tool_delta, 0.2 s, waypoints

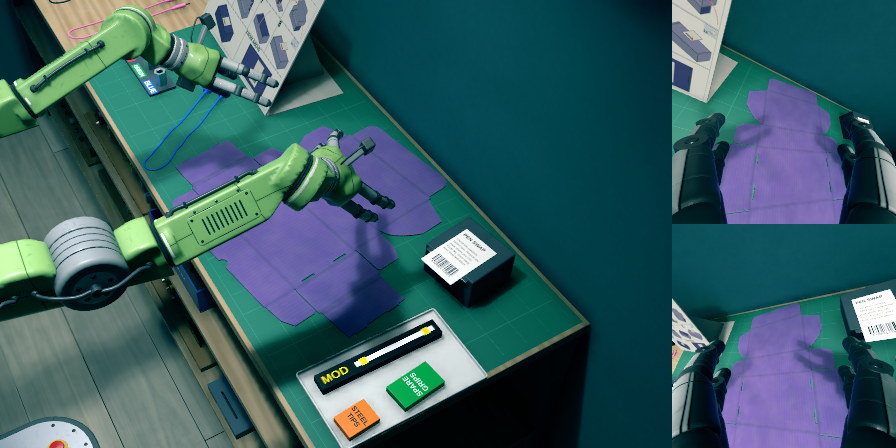R 35 1003 1037, 35 64 68, 58 42 -70, 126, tips 18 -74 147, 18 74 147, -18 74 147, -18 -74 147. L -163 1005 1274, 73 64 23, 58 -42 -70, 126, tips 18 74 147, 18 -74 147, -18 -74 147, -18 74 147. Base. Camera 2033, 0 73 68, 100 0 0

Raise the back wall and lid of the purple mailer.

R485509515500500500500t500500500i500500500m500500500r500500500 L486491514500500500500 B500500500
